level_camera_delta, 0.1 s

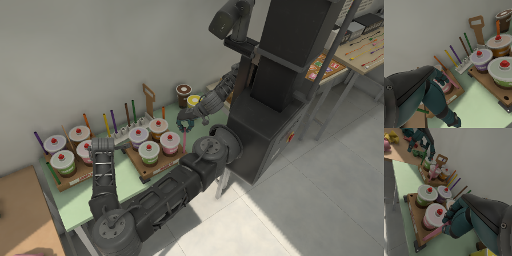R 21 930 832, 0 100 3, -95 -1 31, 4, tips 16 36 124, 23 54 125, 6 54 125, -10 43 55. L -296 929 657, 0 100 0, 48 0 -88, 89, tips 14 5 124, 24 -98 126, 6 -99 125, -10 -40 66. Base. Camera 1151, 4 74 67, 100 -6 0

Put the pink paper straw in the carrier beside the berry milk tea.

R500501500500500500496t499508497i500499500m500494497r500500501 L500500500t500500500m500500500r500499499 B500500500
